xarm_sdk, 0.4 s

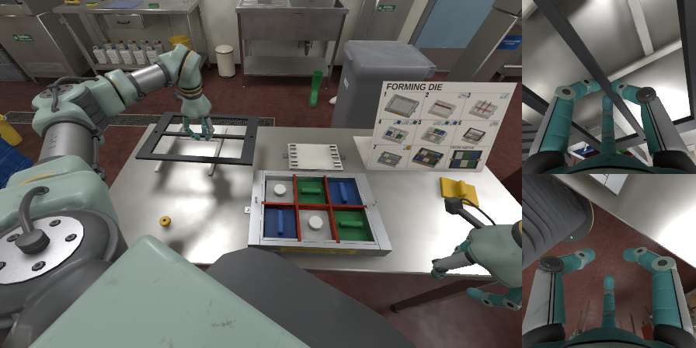R 373 -216 170, 0 0 -100, 47 -88 0, 48, tips 0 -32 146, 28 16 147, -28 16 147. L 491 518 113, 0 1 -100, 90 43 1, 18, tips 0 12 148, 16 -12 148, -16 -12 147. Base. Head 31 50. Camera 93 42 591, 55 33 -77, 51 -86 0
right.set_servo_cartesian([372.9, -216.2, 170.3, 180.0, 0.1, 28.1])
right.set_gripper_position(287)
right.move_thumb(0.0, -31.9, 146.4)
right.move_index(27.6, 15.9, 146.7)
right.move_middle(-28.0, 16.0, 146.7)
left.set_servo_cartesian([490.8, 517.7, 113.3, 179.7, -0.3, 115.6])
left.set_gripper_position(110)
left.move_thumb(0.0, 12.2, 148.4)
left.move_index(16.0, -12.1, 147.5)
left.move_middle(-15.5, -11.6, 147.1)
base.move(0.0, 0.0, 0.0)
head.move(30.8, 49.7)

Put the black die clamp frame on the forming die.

right.move_thumb(0.0, -32.2, 146.3)
right.move_index(27.2, 15.9, 146.5)
right.move_middle(-27.9, 15.9, 146.8)
left.set_servo_cartesian([482.8, 402.6, 114.3, 179.2, -0.3, 116.2])
left.set_gripper_position(20)
left.move_thumb(0.0, -10.4, 135.7)
left.move_index(11.9, 1.9, 142.8)
left.move_middle(-11.8, 3.1, 142.2)
base.move(-0.1, 0.1, 0.0)
head.move(30.7, 49.7)
